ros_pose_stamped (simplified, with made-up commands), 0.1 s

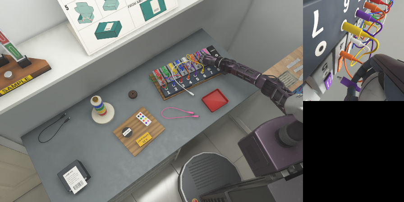R 710 -109 96, 92 -14 -38, 15 99 0, 0, tips 15 29 90, 16 47 92, 6 38 53, -9 36 47, -19 35 42. Base. Camera 11 481 1261, 40 -13 -91, -35 -94 -2
pose: {position: {x: 0.7101, y: -0.1085, z: 0.0963}, orientation: {x: 0.061, y: 0.827, z: -0.044, w: 0.557}}
gripper: {position: 0.0005}
thumb: {thumb_x: 0.0151, thumb_y: 0.0293, thumb_z: 0.0900}
index: {index_x: 0.0157, index_y: 0.0466, index_z: 0.0917}
middle: {middle_x: 0.0057, middle_y: 0.0380, middle_z: 0.0529}
ring: {ring_x: -0.0088, ring_y: 0.0358, ring_z: 0.0470}
little: {little_x: -0.0185, little_y: 0.0354, little_z: 0.0424}
base: {forward: 0.0000, left: 0.0000, turn_left: 0.000}

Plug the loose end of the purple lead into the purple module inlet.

pose: {position: {x: 0.7098, y: -0.1083, z: 0.0904}, orientation: {x: 0.064, y: 0.827, z: -0.043, w: 0.557}}
gripper: {position: 0.0000}
thumb: {thumb_x: 0.0187, thumb_y: 0.0525, thumb_z: 0.0733}
index: {index_x: 0.0209, index_y: 0.0250, index_z: 0.0734}
middle: {middle_x: 0.0057, middle_y: 0.0381, middle_z: 0.0532}
ring: {ring_x: -0.0089, ring_y: 0.0359, ring_z: 0.0469}
little: {little_x: -0.0180, little_y: 0.0349, little_z: 0.0428}
base: {forward: -0.0003, left: 0.0000, turn_left: 0.000}
